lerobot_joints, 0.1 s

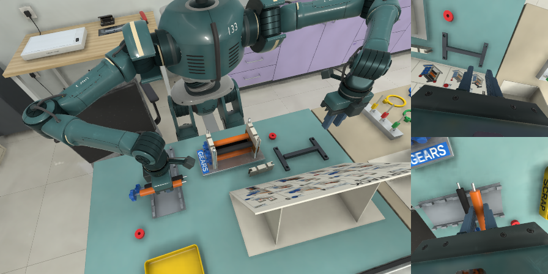R joints 79 63 -84 119 -97 89 -30, 391 -260 73, 0 0 -100, 100 -7 0, 19. L joints 118 61 -116 114 -79 84 -135, 410 280 152, 0 0 -100, 7 100 0, 28. Torso joints 384. Base. Camera 690 -193 661, -59 14 -80, 32 95 -7
{"right_j1.pos": 78.8, "right_j2.pos": 62.9, "right_j3.pos": -84.3, "right_j4.pos": 118.9, "right_j5.pos": -96.7, "right_j6.pos": 88.8, "right_j7.pos": -30.0, "right_grip.pos": 17, "left_j1.pos": 118.0, "left_j2.pos": 61.4, "left_j3.pos": -116.0, "left_j4.pos": 114.2, "left_j5.pos": -78.8, "left_j6.pos": 83.8, "left_j7.pos": -134.7, "left_grip.pos": 26, "t1.pos": 384.4, "forward.pos": 0.0, "left.pos": 0.0, "turn_left.pos": 0.0}

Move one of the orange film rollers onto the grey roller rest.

{"right_j1.pos": 78.2, "right_j2.pos": 62.7, "right_j3.pos": -84.6, "right_j4.pos": 118.8, "right_j5.pos": -97.3, "right_j6.pos": 88.3, "right_j7.pos": -29.8, "right_grip.pos": 13, "left_j1.pos": 118.0, "left_j2.pos": 61.4, "left_j3.pos": -116.0, "left_j4.pos": 114.2, "left_j5.pos": -78.8, "left_j6.pos": 83.8, "left_j7.pos": -134.8, "left_grip.pos": 26, "t1.pos": 384.4, "forward.pos": -0.2, "left.pos": 0.2, "turn_left.pos": 0.0}
